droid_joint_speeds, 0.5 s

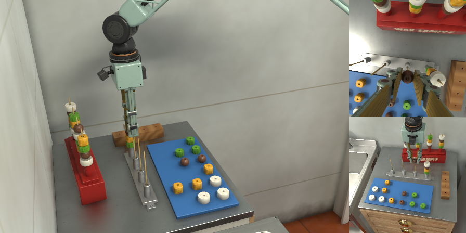R joints -57 48 82 0 50 -33, 518 755 1070, -1 -1 -100, 100 1 -1, 29. Torso joints 255. Camera -581 931 1689, 85 -25 -47, -30 -95 -3

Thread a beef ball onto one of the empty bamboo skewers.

[0.00, 0.15, 0.06, -0.01, -0.22, 0.01, 0.86, 0.000]
